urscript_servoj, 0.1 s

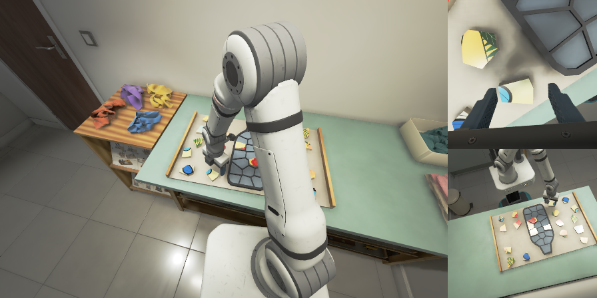R joints -33 30 126 0 24 72, 415 226 69, 1 0 -100, -63 -77 0, 67. Torso joints 514. Base. Camera -2 157 739, 62 5 -79, 9 -100 0
servoj([-0.5686, 0.5194, 2.1916, -0.0081, 0.4267, 1.2636])
rq_move(101)
set_torso([0.514])
set_base([0.000, 0.000, 0.0000])

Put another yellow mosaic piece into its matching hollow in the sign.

servoj([-0.6097, 0.5427, 2.1801, -0.0028, 0.4127, 1.2470])
